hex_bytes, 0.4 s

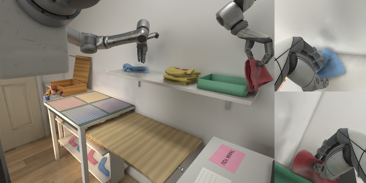R 503 60 667, 17 98 2, 73 -12 -68, 6, tips 17 42 132, 25 65 135, 6 66 135, -12 62 131. L 45 107 1108, 2 100 3, 7 3 -100, 28, tips 15 -29 134, 25 -73 136, 6 -73 136, -12 -73 132. Base. Camera 1299, 1 29 96, 100 -2 0

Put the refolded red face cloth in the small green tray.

7F85F78B77E07ED80CFFF800800800800800800800800800800800800800800800800800800BB5800800800800800800800800800800800800800800800
